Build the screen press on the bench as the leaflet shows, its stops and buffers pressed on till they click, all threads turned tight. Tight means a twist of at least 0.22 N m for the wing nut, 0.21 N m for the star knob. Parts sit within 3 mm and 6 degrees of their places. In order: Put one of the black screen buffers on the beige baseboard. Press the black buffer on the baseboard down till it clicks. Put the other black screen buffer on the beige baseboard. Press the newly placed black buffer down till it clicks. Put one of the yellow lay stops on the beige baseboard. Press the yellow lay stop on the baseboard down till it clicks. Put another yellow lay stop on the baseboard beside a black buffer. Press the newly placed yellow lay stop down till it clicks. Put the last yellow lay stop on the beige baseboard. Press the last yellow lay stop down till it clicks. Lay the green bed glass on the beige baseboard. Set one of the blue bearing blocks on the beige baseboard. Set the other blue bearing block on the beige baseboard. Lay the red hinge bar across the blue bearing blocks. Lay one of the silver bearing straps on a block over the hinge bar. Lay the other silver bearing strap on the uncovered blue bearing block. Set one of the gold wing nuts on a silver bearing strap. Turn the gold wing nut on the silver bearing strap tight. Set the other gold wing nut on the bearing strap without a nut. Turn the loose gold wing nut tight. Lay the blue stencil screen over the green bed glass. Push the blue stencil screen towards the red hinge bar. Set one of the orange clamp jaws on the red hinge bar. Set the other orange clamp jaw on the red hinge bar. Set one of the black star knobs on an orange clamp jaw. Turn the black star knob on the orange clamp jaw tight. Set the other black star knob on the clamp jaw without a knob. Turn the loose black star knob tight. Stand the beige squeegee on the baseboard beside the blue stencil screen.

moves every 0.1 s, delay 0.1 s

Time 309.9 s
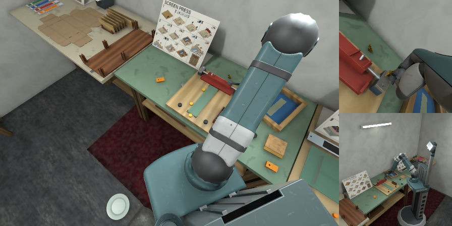C560 R606679395510598514555483582000t521544580i518546624m506544574e565556328

Ri500502501
R498500502500499500500
R495498504
R493499506500498500500
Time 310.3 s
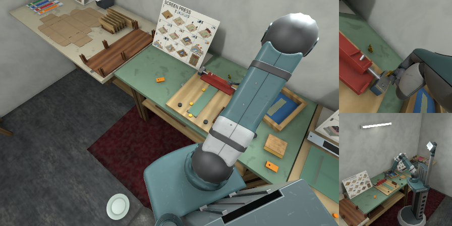C560 R606679396510598514555483582000t521544580i518547624m506544574e565556328

R494500507500498500500i499502500
R495501506
Ri499503501
Ri499503501
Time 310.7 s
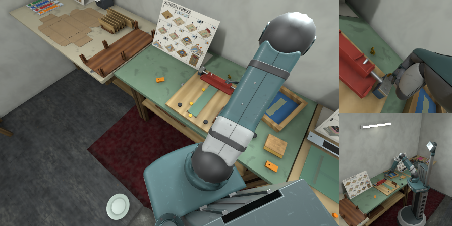C560 R604678398509599514553483583000t521544580i518545624m506544574e563556328

hold
Ri499505502
R500500501
R500492500
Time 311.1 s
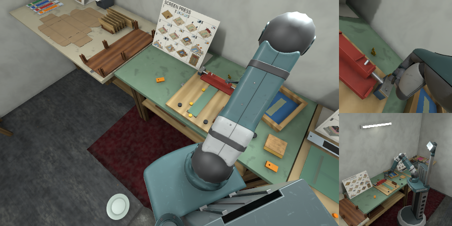C560 R603678398509598515553483583000t521544580i518545624m506544574e563555328

R502484501i499505501
R507484504
R512491506500501500500i500501500
R510497505
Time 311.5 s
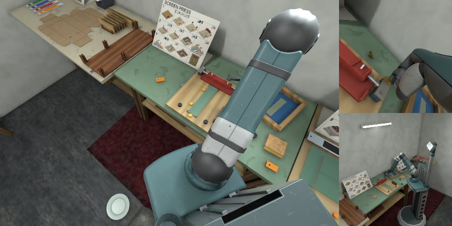C560 R604673398510598515553483583000t521544580i517548624m506544574e562553326

R505500502
Ri500502501
Ri500502501
R501502501
